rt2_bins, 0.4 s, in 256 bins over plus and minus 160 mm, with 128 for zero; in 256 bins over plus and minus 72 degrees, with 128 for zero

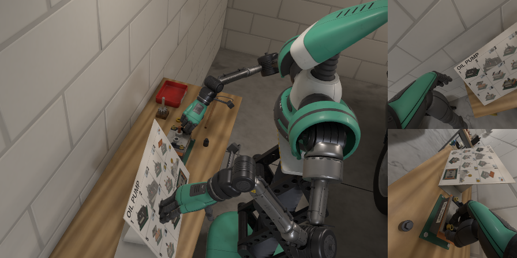R 405 -132 84, 29 -9 -95, 31 95 0, 7, tips 16 31 124, 16 61 125, 6 44 74, -10 40 65, -21 39 59. L 372 465 342, 0 0 -100, -100 0 0, 96, tips 15 12 123, 21 -106 124, 4 -106 125, -13 -107 122, -28 -104 102. Base. Camera 390 1023 1132, 0 -74 -67, -99 -9 11

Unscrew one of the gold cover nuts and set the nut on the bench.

0 127 128 127 127 129 159 254 130 138 124 131 118 124 128 128 124 128 128 124 129 129 124 128 128 128 128 128 128 0 128 128 128 128 128 128 128 128 128 128 128 128 128 128 128 128 128 128
